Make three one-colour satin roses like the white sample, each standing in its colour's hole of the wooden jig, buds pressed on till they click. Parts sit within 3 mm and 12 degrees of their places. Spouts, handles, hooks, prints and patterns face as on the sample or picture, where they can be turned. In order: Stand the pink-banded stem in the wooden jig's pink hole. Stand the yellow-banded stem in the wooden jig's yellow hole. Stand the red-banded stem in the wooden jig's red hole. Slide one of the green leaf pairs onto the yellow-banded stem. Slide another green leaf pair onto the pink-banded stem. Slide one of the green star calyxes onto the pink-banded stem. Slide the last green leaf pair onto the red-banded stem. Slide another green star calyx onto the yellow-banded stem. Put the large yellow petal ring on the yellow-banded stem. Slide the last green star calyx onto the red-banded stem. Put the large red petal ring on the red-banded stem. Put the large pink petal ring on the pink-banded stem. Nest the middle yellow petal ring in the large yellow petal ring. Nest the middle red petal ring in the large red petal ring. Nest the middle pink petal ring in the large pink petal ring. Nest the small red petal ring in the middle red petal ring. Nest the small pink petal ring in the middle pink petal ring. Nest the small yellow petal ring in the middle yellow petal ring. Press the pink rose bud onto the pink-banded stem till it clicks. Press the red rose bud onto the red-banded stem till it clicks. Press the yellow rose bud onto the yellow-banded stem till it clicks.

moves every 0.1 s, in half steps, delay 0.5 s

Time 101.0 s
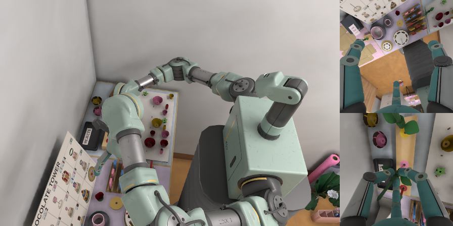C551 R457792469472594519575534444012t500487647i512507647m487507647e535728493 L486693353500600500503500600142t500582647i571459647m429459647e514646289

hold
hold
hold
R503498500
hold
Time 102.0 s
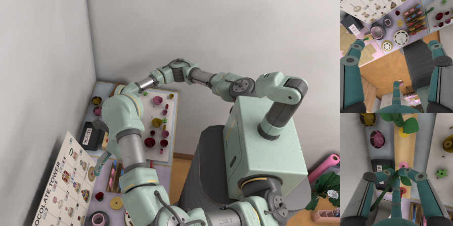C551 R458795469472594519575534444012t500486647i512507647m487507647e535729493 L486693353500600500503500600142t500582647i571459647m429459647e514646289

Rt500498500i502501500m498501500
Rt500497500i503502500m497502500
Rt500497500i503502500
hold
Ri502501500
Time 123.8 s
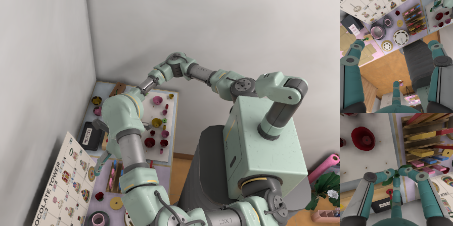C551 R483793435506597478432488427012t500487647i513507647m488508646e531721493 L486693353500600500503500600142t500582647i571459647m429459647e514646289

R444434521496456498500
R436438525496458498500
R435442526496462498500
R438450523499470498500
R447460519499478498500
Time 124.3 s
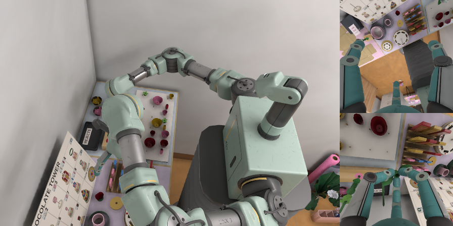C551 R474775438516596479463486408012t500487647i513507647m488508646e524711490 L486693353500600500503500600142t500582647i571459647m429459647e514646289

R463476514500486500500i495498498m503497498
R479490508
R492498503
R498500501
hold
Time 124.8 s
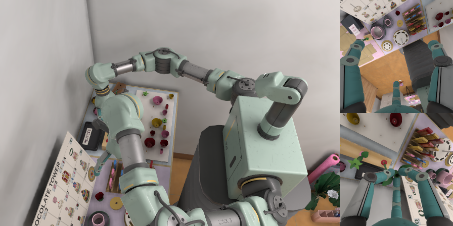C551 R461764444522596481487483402012t500487647i513507647m488508646e515706481 L486693353500600500503500600142t500582647i571459647m429459647e514646289

hold
hold
hold
hold
R503502498
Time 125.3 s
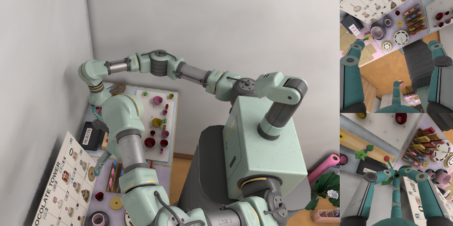C551 R456763446523595481491483402012t500487647i512508647m488507646e511704475 L486693353500600500503500600142t500582647i571459647m429459647e514646289

R503508498t500503499i496496498m504499498
R503522498
R503532498500498500500
R503534498
R503530498
R503528498500498500500
R503530498
R504538499500496500500
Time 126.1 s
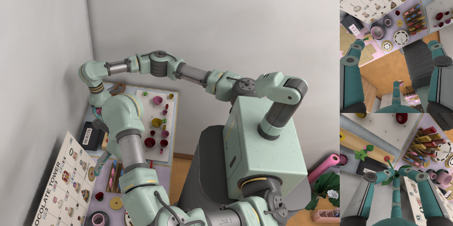C551 R456766445523595482491483402012t500487647i513507647m488507646e511706474 L486693353500600500503500600142t500582647i571459647m429459647e514646289

R504540499
R504534499
R503522498
hold
R503500498501500502500
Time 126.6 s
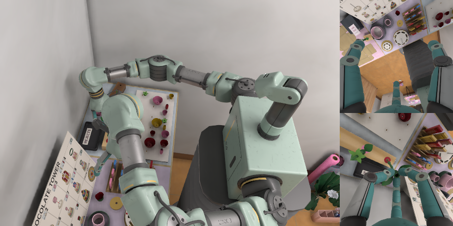C551 R456773445524595482493483402012t500487647i513507647m488507646e511711472 L486693353500600500503500600142t500582647i571459647m429459647e514646289

hold
hold
hold
hold
R504498499
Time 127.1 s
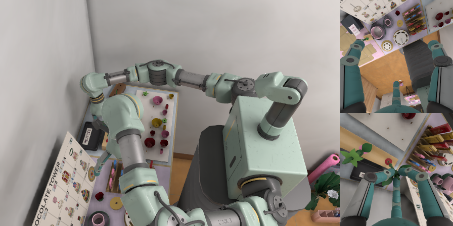C551 R456780445524595482494483402012t500487647i513507647m488507646e511714471 L486693353500600500503500600142t500582647i571459647m429459647e514646289

R504500499
R504504499
R504508499
R504510499
R504512499
R502520499500502500500
R503528498i495497497m502498499
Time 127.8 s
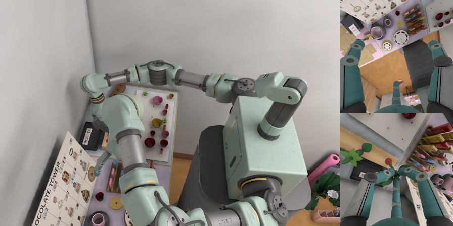C551 R456780445524596482494483402012t500487647i513507647m488507646e511714471 L486693353500600500503500600142t500582647i571459647m429459647e514646289

R503538498500504500500
R504542499500504500500
R504542499500504500500
R504538499
R504528499501502502500
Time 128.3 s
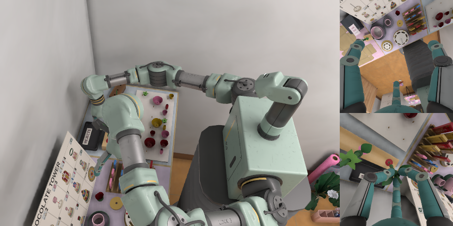C551 R456783446524595482494483402012t500487647i513507647m488507646e511715470 L486693353500600500503500600142t500582647i571459647m429459647e514646289

R503516498
hold
hold
hold
hold
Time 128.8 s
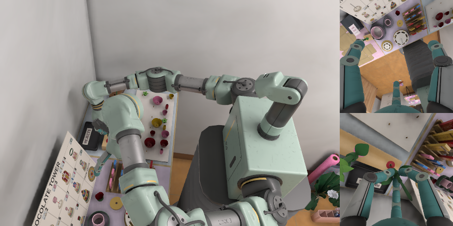C551 R456792446524595481491483402012t500487647i512507646m487507646e511721466 L486693353500600500503500600142t500582647i571459647m429459647e514646289

hold
hold
R507494500
hold
hold
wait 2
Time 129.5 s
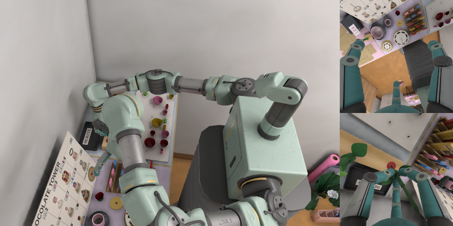C551 R456795445523596482491483402012t500487647i512507646m487507646e511722466 L486693353500600500503500600142t500582647i571459647m429459647e514646289

hold
Rt500504498i496498499m504499499
Rt500502499i498499499m502499499
Rt500499500i500499500m500499500
Rt500498500i501500499m499500499
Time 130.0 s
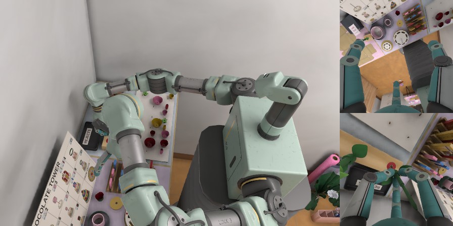C551 R456795446523596482491484402012t500487647i512507646m487507646e511722466 L486693353500600500503500600142t500582647i571459647m429459647e514646289

Rt500497500i502501500m497501500
Rt500497500i503502500m497502500
hold
Rt500498500i501500500m500501500
hold
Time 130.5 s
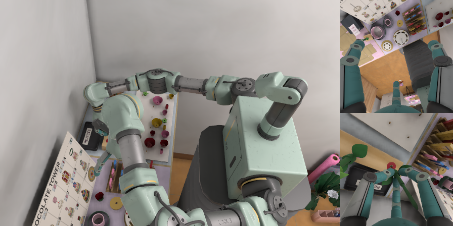C551 R456795446523596482491483402013t500486647i513508647m487507647e511722466 L486693353500600500503500600142t500582647i571459647m429459647e514646289

hold
R503494498
R503484498t500500499
R503472498
R504456499
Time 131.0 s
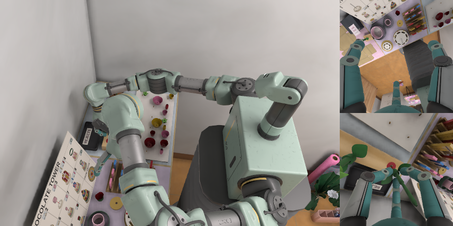C551 R456795446523596482491483402020t500482647i516509647m484509646e511722466 L486693353500600500503500600142t500582647i571459647m429459647e514646289

R504442499
R504430499i500501500
R504422499
R504424499
R503428498
R504436499t500491500i508504500m492504500
R507442502
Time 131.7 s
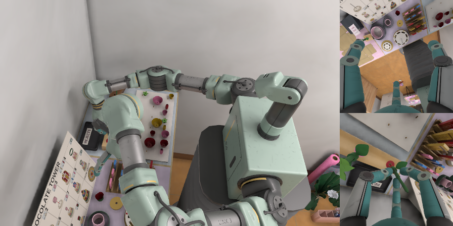C551 R456787446523596482491484402020t500482646i515508647m485509646e512717470 L486693353500600500503500600142t500582647i571459647m429459647e514646289

R515448517501502502500
R528458531
R544476557502504503500
R559500573504506505500e552494574
R567522585505508506500e566506580
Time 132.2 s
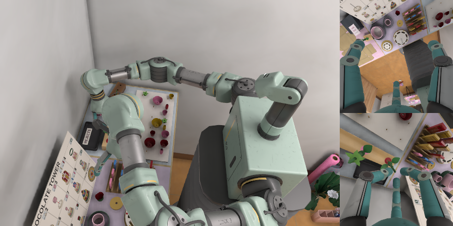C551 R456773445523596482491484402022t500480646i516510647m484510646e512711473 L486693353500600500503500600142t500582647i571459647m429459647e514646289

R571538590506508508500
R572548591508508507500
R571550594508510507500
R569548594509510508500
R567548597509512508500
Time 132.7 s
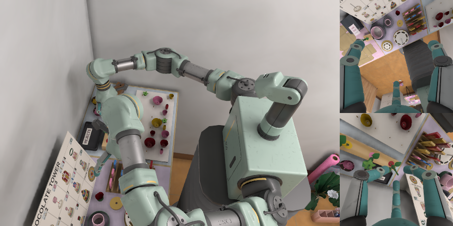C551 R462766454521596483489485402037t500473646i523513647m477513646e518707485 L486693353500600500503500600142t500582647i571459647m429459647e514646289

R561546599510510510500
R554546604509512508500
R548544606509510508500
R542542611509510508500
R536540613510510507500
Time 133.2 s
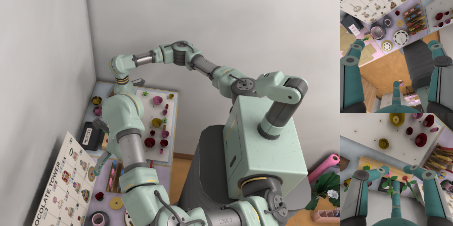C551 R477777475514598487483489402037t500473646i523513647m477513646e537710502 L486693353500600500503500600142t500582647i571459647m429459647e514646289

R532538615510510507500
R530538612510510507500
R530538612508508507500
R526536600506506505500
R523534589505504504500
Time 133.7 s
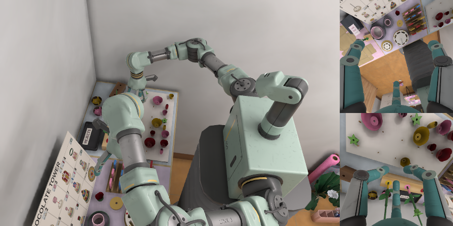C551 R489789501506600493475495403038t500473646i523513647m477513646e555712511 L486693353500600500503500600142t500582647i571459647m429459647e514646289

R517530564505504504500
R514526542
R507518520
R505510506
hold
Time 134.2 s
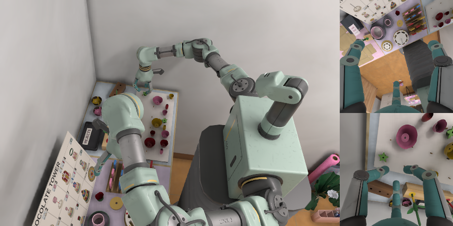C551 R495798526501600498469499405038t500473646i523513647m477513646e559715513 L486693353500600500503500600142t500582647i571459647m429459647e514646289

R502498499
hold
hold
hold
hold
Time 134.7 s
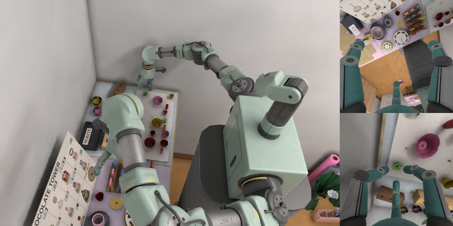C551 R497803534500600500467500405038t500473646i523513647m477513646e559717512 L486693353500600500503500600142t500582647i571459647m429459647e514646289

hold
R502496496
hold
R502496496
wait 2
R500498497
R502504499
R500520497
R502536499
R500546497
R502546499
R502536496
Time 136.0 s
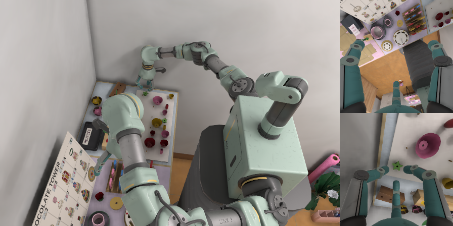C551 R496803533500600500467500405038t500473646i523513647m477513646e559717511 L486693353500600500503500600142t500582647i571459647m429459647e514646289

R503526498
R503514498
R503506498
R502500496
R502498496
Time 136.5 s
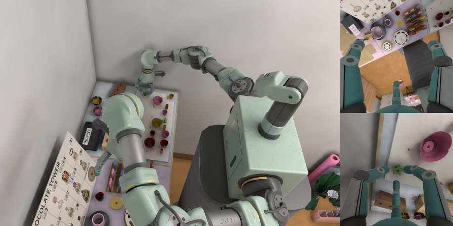C551 R496811534500600500467500405038t500473646i523513647m477513646e556722509 L486693353500600500503500600142t500582647i571459647m429459647e514646289

hold
hold
hold
hold
hold
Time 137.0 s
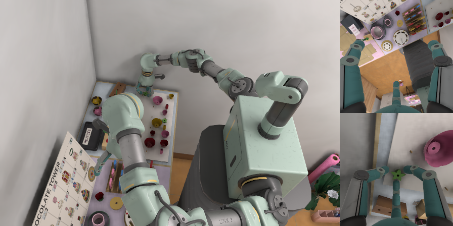C551 R496816534500600500467500405038t500473646i523513647m477513646e554725507 L486693353500600500503500600142t500582647i571459647m429459647e514646289

hold
R503498498t500503500i496498500m503498500
Rt500504500m504498500
Rt500504500i496498500
Rt500504500i495497500m504498500
Rt500504500m504498500
Rt500504500i496497500m504498500
Rt500502500i495497500m504498500
Rt500502499i496498498m504498498
Ri495498497
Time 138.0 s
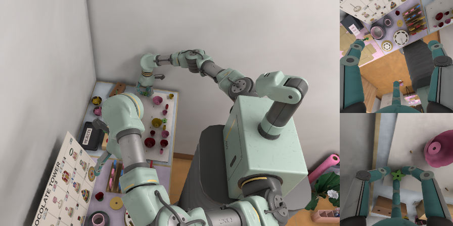C551 R496816534500600500467500405030t500477646i520511647m480511646e554725507 L486693353500600500503500600142t500582647i571459647m429459647e514646289

Rt500503498i496498497
Rm503498498
Rt500503499
hold
hold
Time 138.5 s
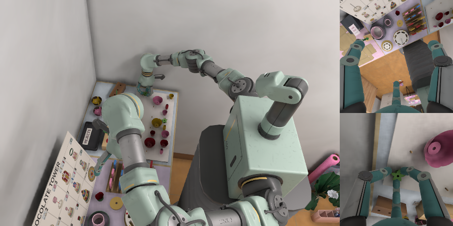C551 R496816534500600500467500405024t500479647i516509647m483510647e554725507 L486693353500600500503500600142t500582647i571459647m429459647e514646289

R502492499
R502488499
R502482499
R502474496
R502464496
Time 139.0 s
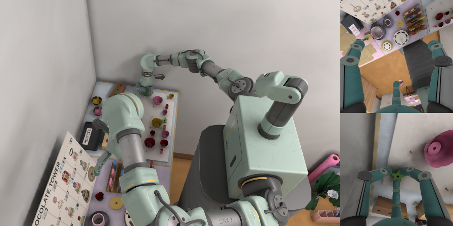C551 R496816534500600500467500405024t500479646i516509646m482510646e554725507 L486693353500600500503500600142t500582647i571459647m429459647e514646289

R500456493
R491446484
R480436473e492468509
R466422460
R452416448
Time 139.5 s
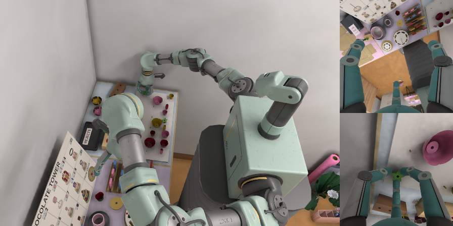C551 R496813534500600500467500405024t500479646i516509646m482510646e555724507 L486693353500600500503500600142t500582647i571459647m429459647e514646289

R443410440i497499499m503497499
R438410432
R436408430500498500500
R435410429
R435410429
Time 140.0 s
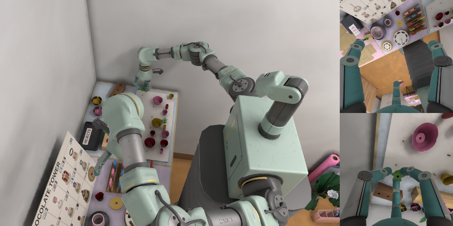C551 R492801529500600500467500405024t500479646i516509646m482510646e556717510 L486693353500600500503500600142t500582647i571459647m429459647e514646289

R436410430
R437414432
R443420435
R450432442
R460444452500498500500
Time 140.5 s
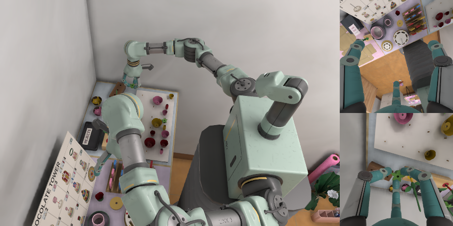C551 R477782515500600500468500405024t500479646i516510646m482510646e549711509 L486693353500600500503500600142t500582647i571459647m429459647e514646289

R472466466
R483482477
R493496488i498498499m505498498
R499498496
hold
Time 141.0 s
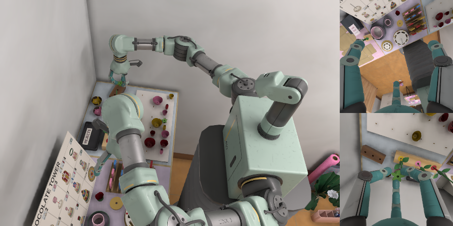C551 R464765501500600500468500405024t500479646i516510646m482510646e536705502 L486693353500600500503500600142t500582647i571459647m429459647e514646289

hold
hold
hold
hold
R503500498
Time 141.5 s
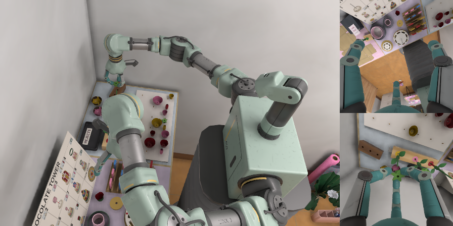C551 R461762498500600500469500405024t500479646i516509646m482510646e532704499 L486693353500600500503500600142t500582647i571459647m429459647e514646289

R503504498
R503516498
R503526498
R503532498
R503532498
R502522496
R503512498
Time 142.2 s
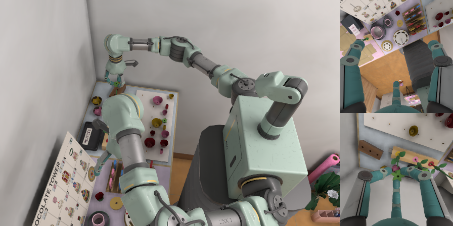C551 R461763498500600500469500405024t500479646i517509646m483510646e532704499 L486693353500600500503500600142t500582647i571459647m429459647e514646289

hold
R503498498
hold
Ri498499499m503496498
hold
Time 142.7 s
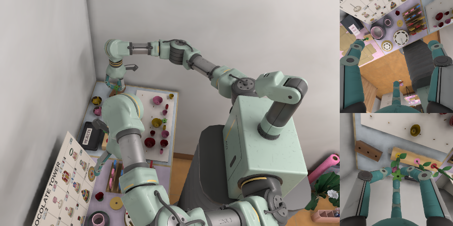C551 R461770498500600500469500405024t500479646i517509646m483510646e532707498 L486693353500600500503500600142t500582647i571459647m429459647e514646289

hold
R500498497
R500502497
R500510497
R503520498m503498499
R505530496
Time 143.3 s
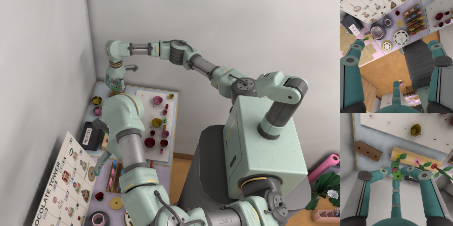C551 R461770498500600500469500405024t500479646i517510646m482509646e532708498 L486693353500600500503500600142t500582647i571459647m429459647e514646289

R504536495
R504536495
R502532496
R502524496
R502512496
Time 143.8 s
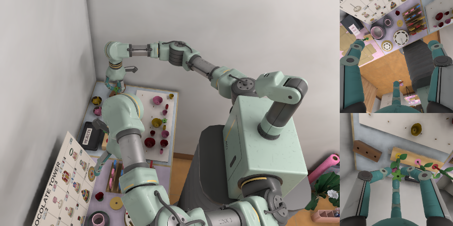C551 R460773498500600500469500405024t500479646i517510646m482509646e532709498 L486693353500600500503500600142t500582647i571459647m429459647e514646289

R502504496
hold
hold
hold
Rm503499499
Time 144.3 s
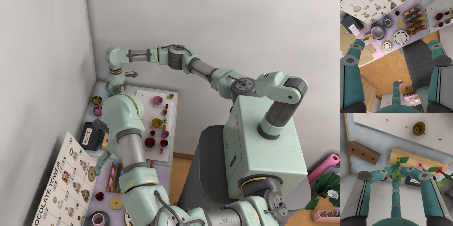C551 R460781497500600500469500405024t500479646i517510646m482509646e531713496 L486693353500600500503500600142t500582647i571459647m429459647e514646289

Rt500501500i499499500m501500500
Rt500499500i501500500m499500500
Rt500498500i502501500m498501500
Rt500496500i503502500m497501500
Rt500495500i504503500m496502500
Ri505503500m496502500
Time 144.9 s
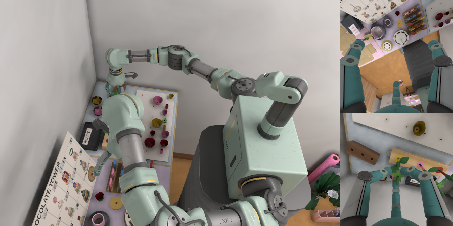C551 R460782497500600500469500405024t500479646i517510646m482510646e531713496 L486693353500600500503500600142t500582647i571459647m429459647e514646289

Rm497502500
hold
Rm499501500
hold
R503492498
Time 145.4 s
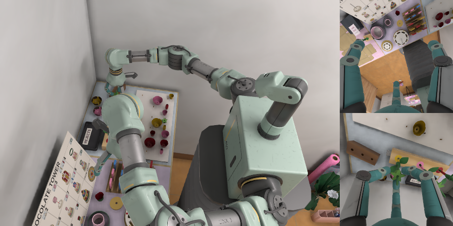C551 R460782497500600500469500405031t500475647i520511647m480511646e531713496 L486693353500600500503500600142t500582647i571459647m429459647e514646289

R503488498
R503478498
R503468498
R503458498
R504450499
R506446501
R510446500500496500500e500468507
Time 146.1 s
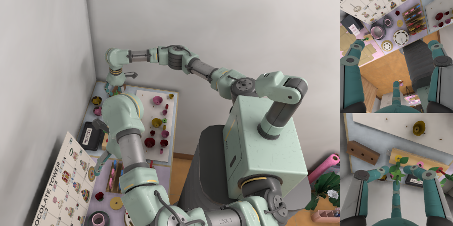C551 R460781497500600500469500405038t500473647i523513647m476513646e531713496 L486693353500600500503500600142t500582647i571459647m429459647e514646289

R525452494500492500500e512474516
R545464490500486500500
R571488485500480500500
R587512480500472500500
R599536479500466500500
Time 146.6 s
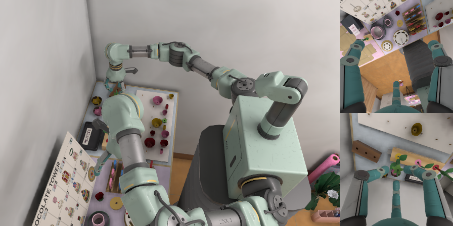C551 R461773498500600500469500405038t500473647i523513647m476513646e532709498 L486693353500600500503500600142t500582647i571459647m429459647e514646289

R599548477500460500500
R598556478499456498500
R597556476499456498500
R595556477499456498500
R596556479500456500500
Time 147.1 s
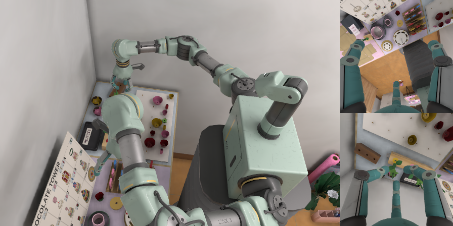C551 R473769495499600500483500401038t500473647i523513647m476513646e545706508 L486693353500600500503500600142t500582647i571459647m429459647e514646289

R596556479500454500500
R599558479500456500500
R599558479500458500500
R596560479500462500500
R587554480500470500500
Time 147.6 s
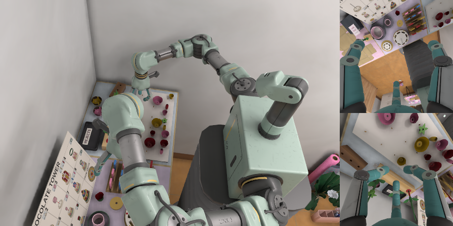C551 R492780491500600500512500401038t500473647i523513647m476513646e558708513 L486693353500600500503500600142t500582647i571459647m429459647e514646289

R573550481500478500500
R552538487500486500500
R533530491
R515518497
R507510500
